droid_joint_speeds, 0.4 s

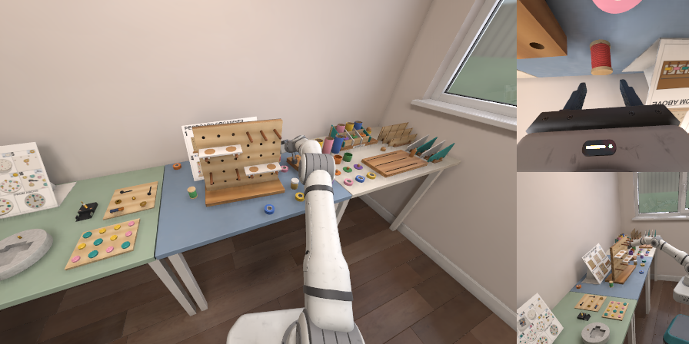R joints 11 60 51 58 35 -75, 936 -61 78, 74 35 -58, -42 91 0, 62. Torso joints 368. Base. Head -5 37. Camera 10 142 614, 80 -7 -60, -9 -100 0

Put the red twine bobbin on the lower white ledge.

[0.00, 0.01, 0.03, 0.04, -0.01, -0.05, 0.44, 0.000, 0.000, 0.000, 0.000, 0.00, 0.00]
